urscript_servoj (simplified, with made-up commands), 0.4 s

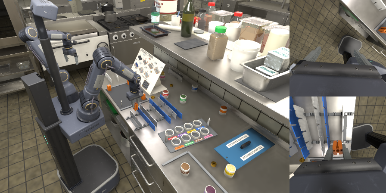R joints 21 11 6 122 -30 45 106, 343 -319 129, 0 -1 -100, -98 18 0, 27. L joints 2 -15 -23 115 -25 71 -1, 259 401 254, 1 0 -100, 29 -96 0, 110. Torso joints 578. Base. Camera -381 -1156 1009, 57 58 -59, 71 -70 0
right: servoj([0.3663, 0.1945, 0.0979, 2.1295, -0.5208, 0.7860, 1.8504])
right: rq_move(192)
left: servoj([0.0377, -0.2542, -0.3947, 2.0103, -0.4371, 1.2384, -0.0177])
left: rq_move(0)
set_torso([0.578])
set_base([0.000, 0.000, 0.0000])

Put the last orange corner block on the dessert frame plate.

right: servoj([0.1682, 0.2750, 0.2393, 2.1898, -0.5925, 0.8021, 2.3049])
right: rq_move(210)
left: servoj([0.0381, -0.2531, -0.3965, 2.0120, -0.4365, 1.2351, -0.0189])
set_torso([0.579])
set_base([0.000, 0.000, -0.0002])
